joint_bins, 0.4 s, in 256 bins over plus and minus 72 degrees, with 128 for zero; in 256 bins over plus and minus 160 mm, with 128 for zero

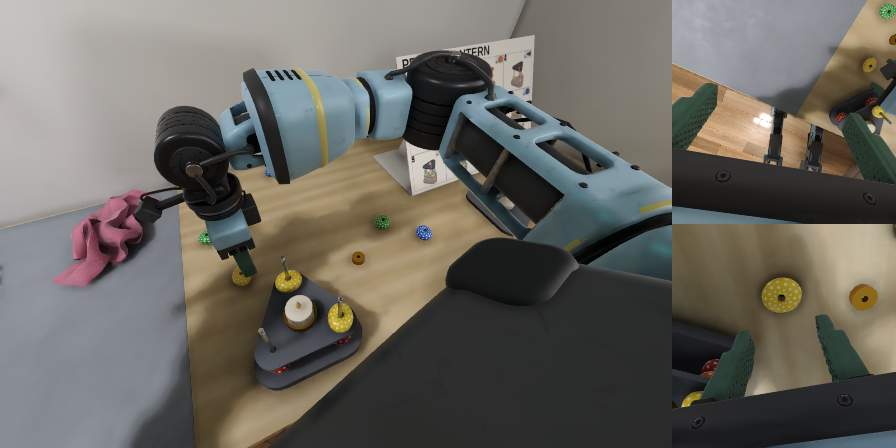R joints 127 25 -94 100 -87 88 -5, 503 -80 66, 0 -1 -100, 98 -18 0, 55. L joints 160 28 -90 73 -62 115 -129, 515 185 388, 0 0 -100, 0 -100 0, 110. Torso joints 313. Base. Head -38 48. Camera 205 -48 431, 53 -41 -75, -61 -79 0

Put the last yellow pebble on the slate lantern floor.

122 123 125 123 122 123 128 127 128 128 128 128 128 128 128 255 128 128 128 128 128 128
